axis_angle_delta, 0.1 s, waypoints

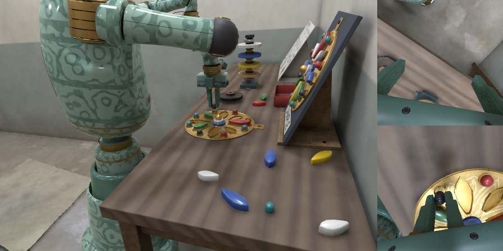R 397 32 41, 1 -1 -100, 91 -42 1, 17. L 353 359 221, 1 0 -100, 0 100 0, 110. Base. Camera 281 -929 388, 1 91 -41, 100 -5 -8

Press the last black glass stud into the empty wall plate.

right position: 0.0 -0.2 -0.7; rotation: 0.76 0.65 -0.04 0.7; gripper: 0.8
left position: 0.0 -0.1 0.0; rotation: -0.16 0.99 0.04 0.7
base: 0.0 0.0 0.0
